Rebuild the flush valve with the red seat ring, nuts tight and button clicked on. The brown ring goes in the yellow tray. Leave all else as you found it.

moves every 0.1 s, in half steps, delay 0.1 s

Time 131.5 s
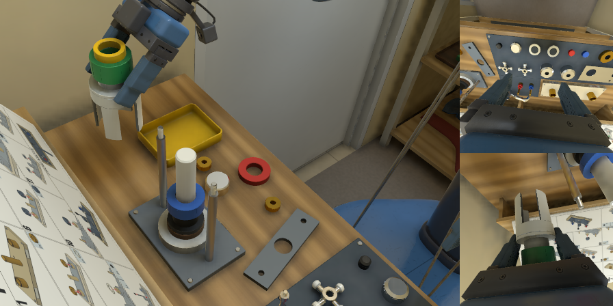C547 R464624391445571456562500421069e567600452 L584633327477596485553500415094e657612375

R494604509
R498598504
R500580500
R502560499
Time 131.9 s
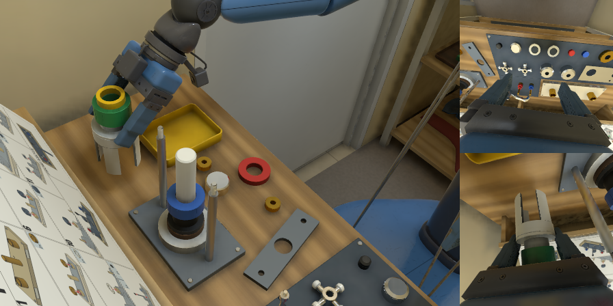C547 R462647393445571456562500421069e567601453 L584633327477596485553500415094e657612375

R502542499
R502526499500500500517
R502512499
hold
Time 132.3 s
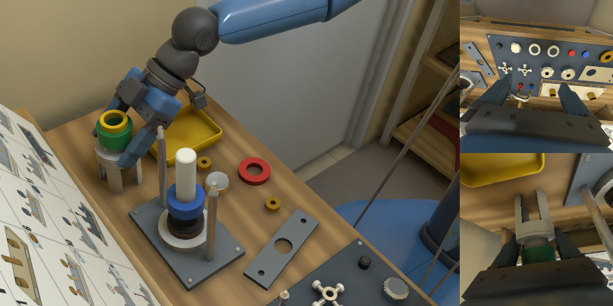C547 R462657393444571457562500421069e566600452 L583633327477596485553500415094e657612375

R501500502
hold
hold
hold
R516494511
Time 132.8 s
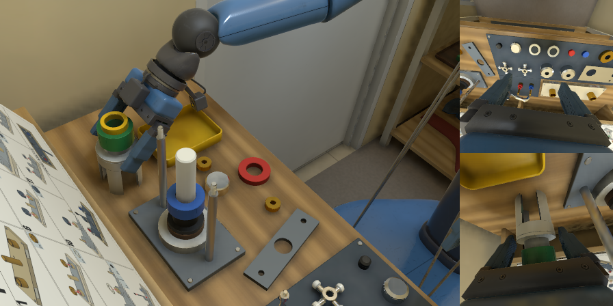C547 R462658394444571457562500421086e566600452 L584633327477596485553500415094e657612375

R533486524
R550480540
R565472549
R576466548
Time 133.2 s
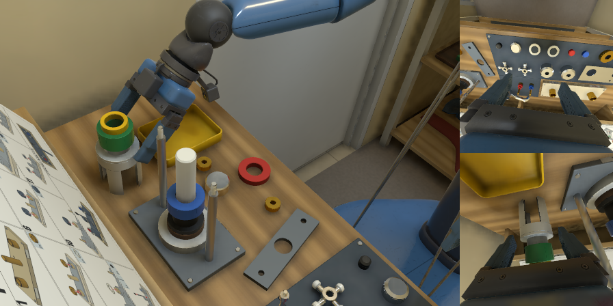C547 R469655398445571457562500421086e574605457 L583633327477596485553500415094e657612375

R580462535498500501484
R584460507
R584462480
R570466450
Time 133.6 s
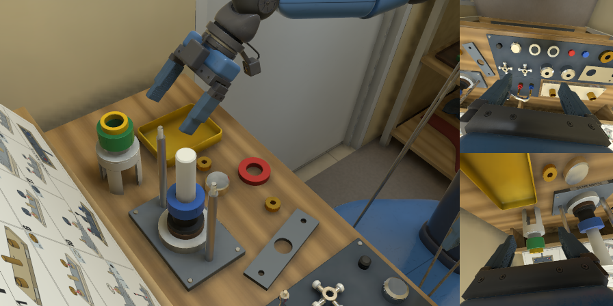C547 R487646406444570456562500421079e592611464 L584633327477596485553500415094e657612375

R557474428
R543484413
R527492406
R509508403
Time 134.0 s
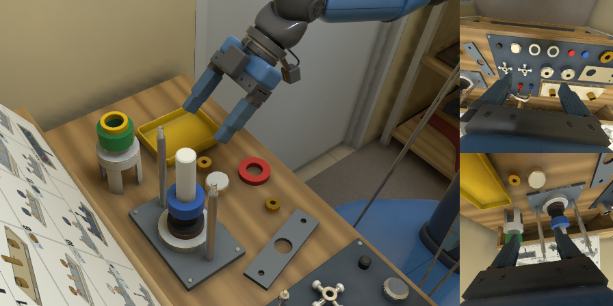C547 R500640391444570456561500421070e596611464 L584633327477596485553500416094e657612375

R493522411
R476536430
R466546453
R468544470
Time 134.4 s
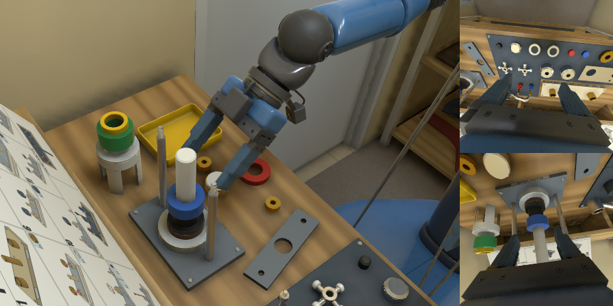C547 R499644372444570456561500421070e589608453 L584633327477596485553500415094e657612375

R474534481
R481524488
R486516492
R493508497
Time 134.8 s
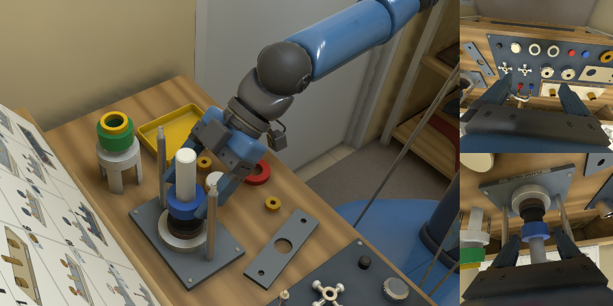C547 R493652367444570456562500421070e583606448 L583633327477596485553500415094e657612375

hold
hold
R498500501500500500474
hold
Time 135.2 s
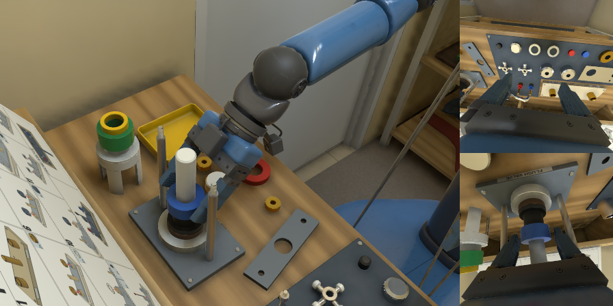C547 R492653366444570456562500421070e582605447 L584633327477596485553500415094e657612375

hold
hold
hold
hold
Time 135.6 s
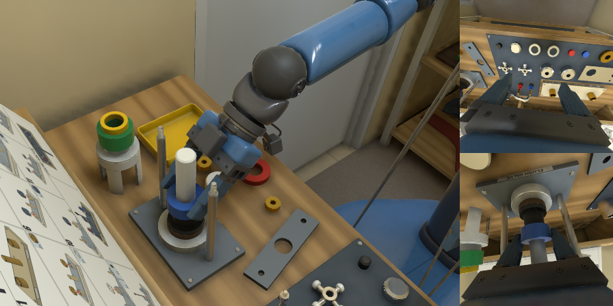C547 R492653366444570456562500421055e582605447 L584633327477596485553500415094e657612375

hold
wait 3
R502486499
R502466499
R500442500
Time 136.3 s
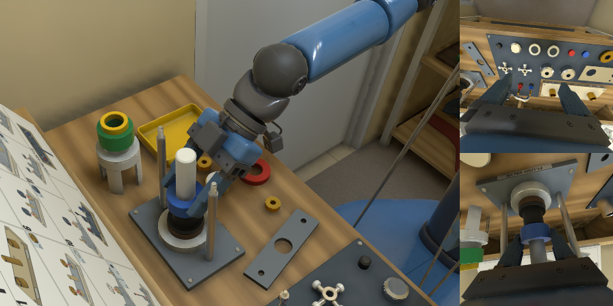C547 R492651366444570456562500421055e582605447 L584633327477596485553500415094e657612375

R500422500
R500408500
R500402500
R498404501
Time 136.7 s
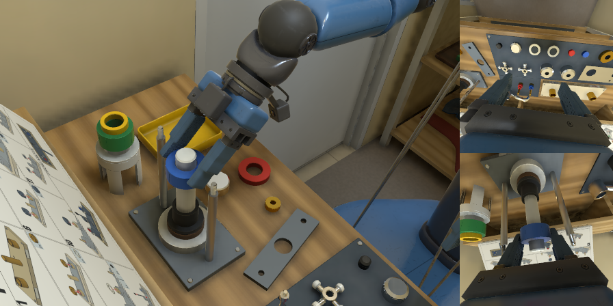C547 R492632366444570456562500421055e582605447 L584633327477596485553500415094e657612375

R496410505
R485424518
R471442537
R454464559
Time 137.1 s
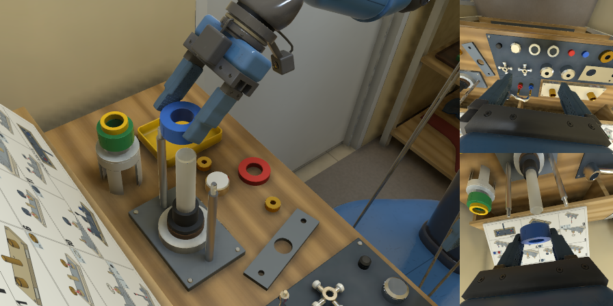C547 R490614369444570456562500421055e578603444 L584633327477596485553500415094e657612375

R440484574
R436502579
R437518578
R441532576
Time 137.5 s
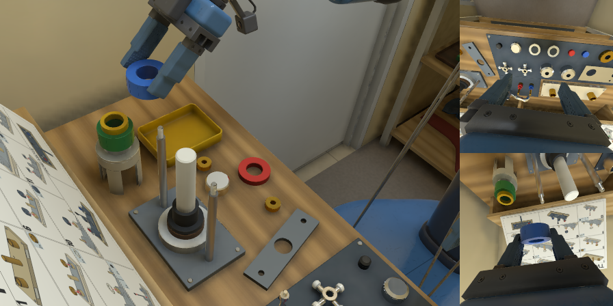C547 R477611385444570456562500421055e572602449 L584633327477596485553500415094e657612375

R443542572
R447552567
R451562562
R455572558
